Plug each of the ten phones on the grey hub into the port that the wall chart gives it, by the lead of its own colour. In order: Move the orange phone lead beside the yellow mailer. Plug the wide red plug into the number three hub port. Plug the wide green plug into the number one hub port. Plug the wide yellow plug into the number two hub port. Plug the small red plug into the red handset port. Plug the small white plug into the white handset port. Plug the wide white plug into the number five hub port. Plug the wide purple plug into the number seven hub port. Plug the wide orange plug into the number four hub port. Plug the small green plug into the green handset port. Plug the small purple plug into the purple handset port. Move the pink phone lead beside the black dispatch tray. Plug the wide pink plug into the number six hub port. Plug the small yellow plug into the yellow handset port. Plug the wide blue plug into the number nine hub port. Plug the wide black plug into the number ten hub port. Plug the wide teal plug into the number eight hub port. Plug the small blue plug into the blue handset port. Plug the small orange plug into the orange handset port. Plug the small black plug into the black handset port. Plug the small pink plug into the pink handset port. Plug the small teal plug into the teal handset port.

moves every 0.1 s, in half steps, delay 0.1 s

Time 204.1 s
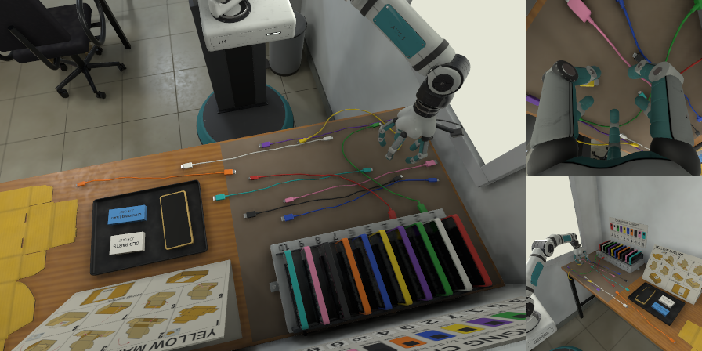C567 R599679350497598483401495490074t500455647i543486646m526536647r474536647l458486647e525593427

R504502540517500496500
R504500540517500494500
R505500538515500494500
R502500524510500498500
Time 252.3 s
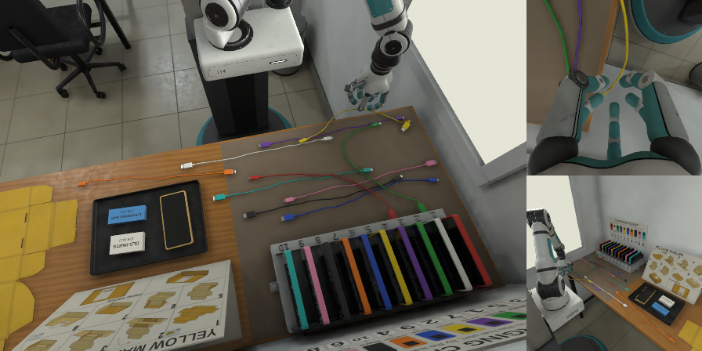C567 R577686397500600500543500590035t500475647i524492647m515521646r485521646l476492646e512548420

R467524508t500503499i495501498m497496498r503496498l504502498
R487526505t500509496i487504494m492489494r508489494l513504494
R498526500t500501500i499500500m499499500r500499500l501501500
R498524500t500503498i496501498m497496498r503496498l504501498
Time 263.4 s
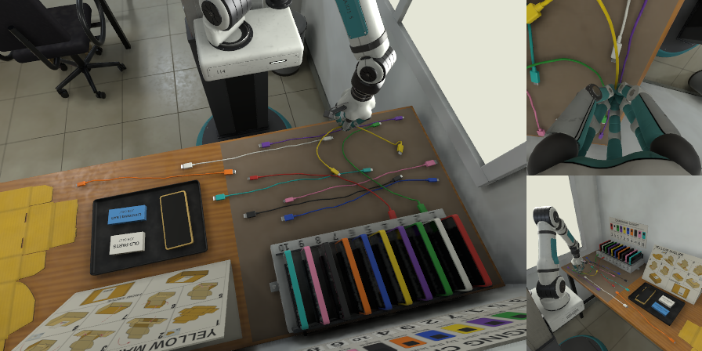C567 R562682371499600500544500590004t500491648i510499649m503507650r493511648l492499651e504546411

hold
hold
R501504514500516498500
R507510527500530498500
R510512533500536500500
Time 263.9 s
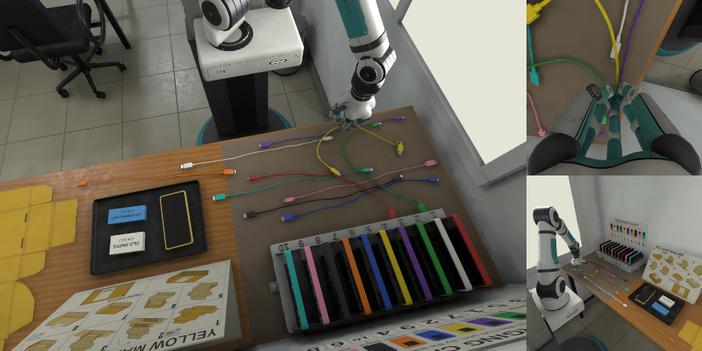C567 R563683373500600500551500586004t500491648i510499649m503507650r493511648l492499651e505546412

R510512533500538500500
R510514533500538500500
R508514533500536498500
R507512529500530498500
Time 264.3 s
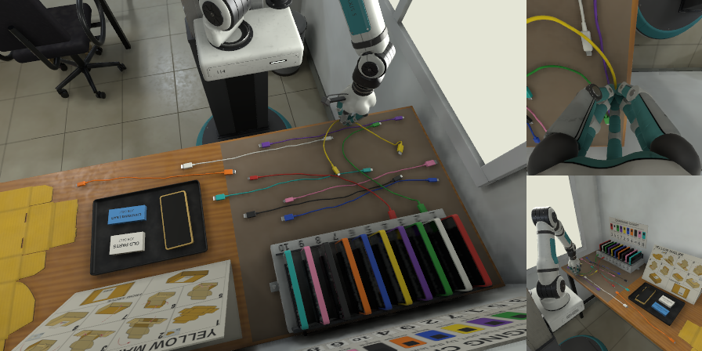C567 R565685379500600500571500571004t500491648i510499649m503507650r493511648l492499651e507546413

R506508523500526500500
R503504512502516500500
hold
hold
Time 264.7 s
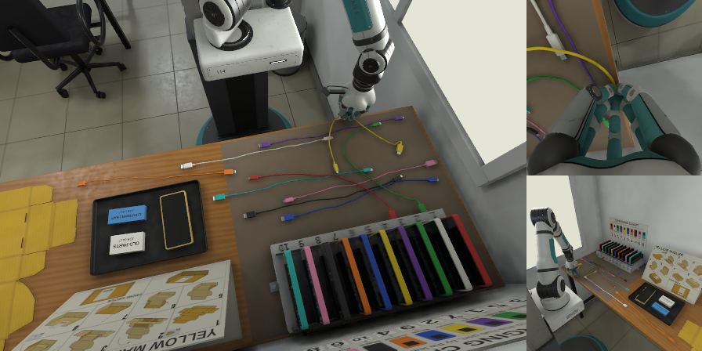C567 R567688384500600500583500556004t500491647i510499649m503507650r493511648l492499651e508547414

hold
hold
hold
R503498522500514500500
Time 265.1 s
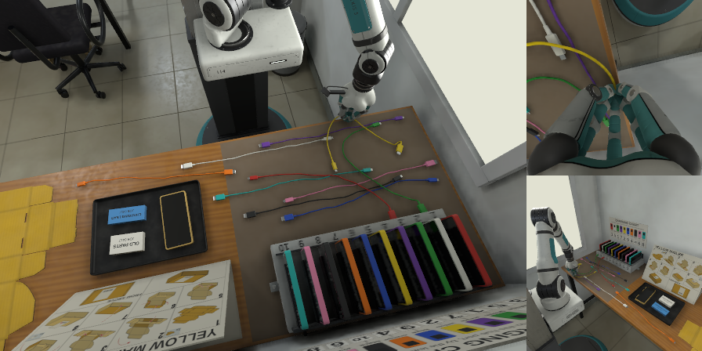C567 R567688384500600500583500556004t500491647i510499649m503507650r493511648l492499651e508547414

R509498543498528500500
R511500551498532500500
R510500549500530500500
R508500539502526500500
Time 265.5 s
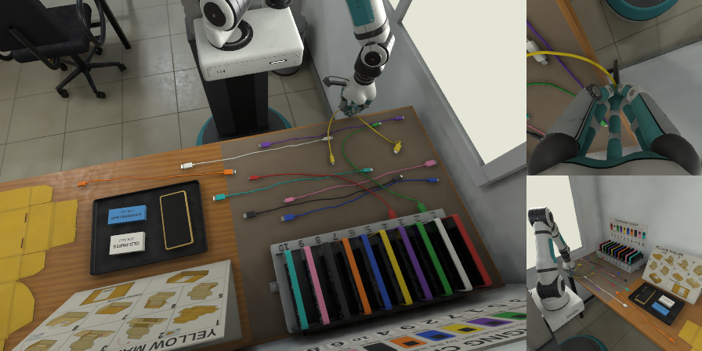C567 R569688391500600499591500542004t500491647i510499649m503507650r493511648l492499651e509547417

R505500530502520500500
R502498516500510500500
R499498506
hold
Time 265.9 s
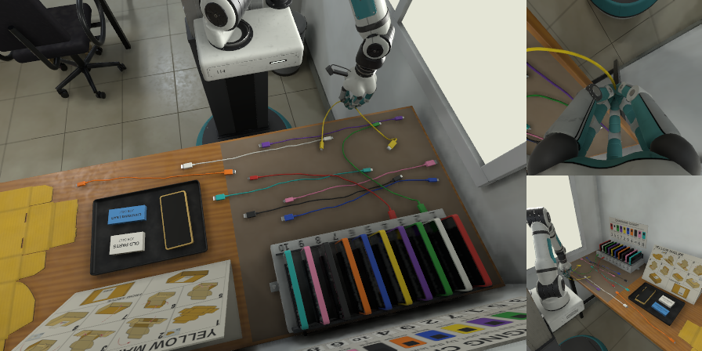C567 R570688397500600499596500528004t500491647i510499649m503507650r493511648l492499651e510546420

hold
hold
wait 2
R500498500
hold
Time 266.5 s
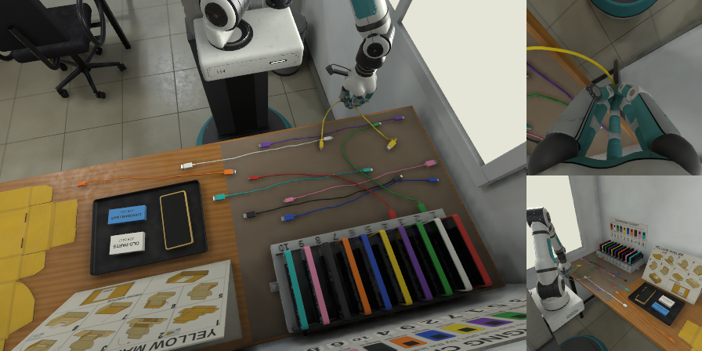C567 R570688397500600500596500528004t500491647i510499649m503507650r493511648l492499651e510546420

hold
hold
R486498487500488500500
R477498473500474500500
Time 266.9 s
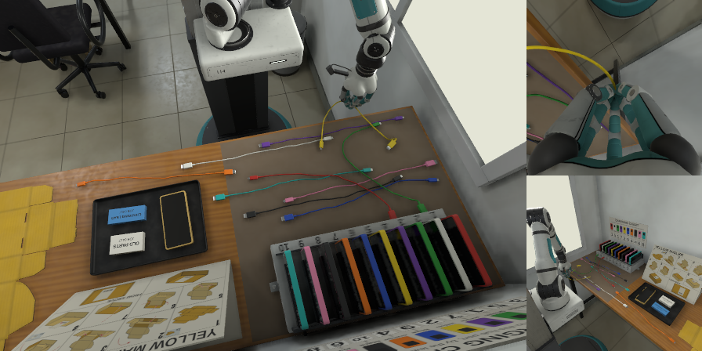C567 R570688396500600500595500532004t500491647i510499649m503507650r493511648l492499651e509546420

R473500467502468500500
R474500469500466500500
R478500468500468500500
R480502468500468500500
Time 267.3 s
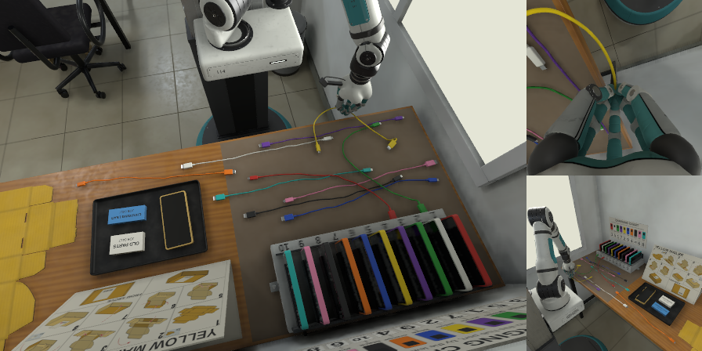C567 R565688389500600500584500554004t500491647i510499649m503507650r493511648l492499651e507546417

R484504469500472500500
R487504474498476500500
R488502478498480500500
R490500484500484500500
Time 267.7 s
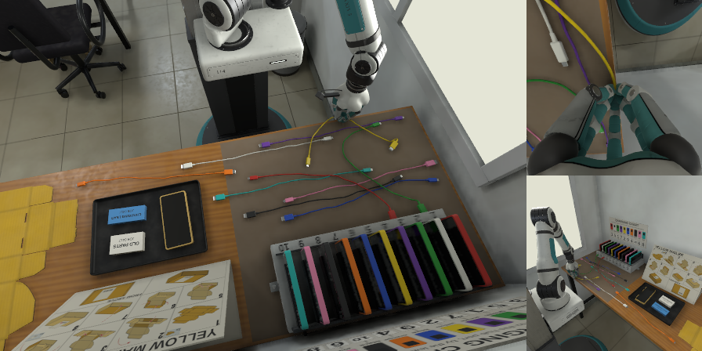C567 R562689384500600500574500568004t500491647i510499649m503507650r493511648l492499651e507546414

R494500491
hold
hold
R498500500500500498500t500511494i482503491m491485490l518504490
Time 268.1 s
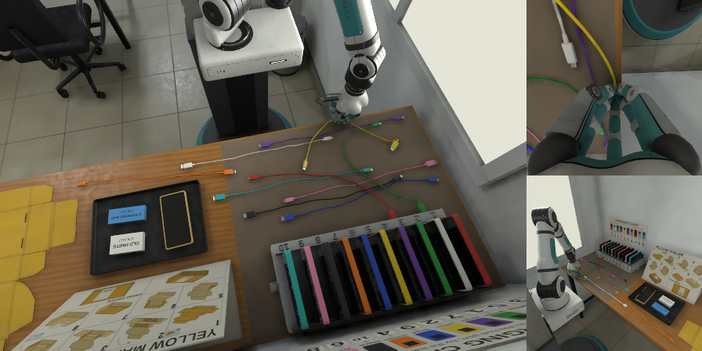C567 R561689382500600500570500572004t500491647i510499649m503507650r493511648l492499651e507547413

Rt500499498i494499496m499495496r502496496l506500496
Rt500477501i518492499m513516499r488514499l481493499
Rt500463501i529488499m522527498r480525499l464487497
Rt500465499i535487498m523530498r478528499l463488497
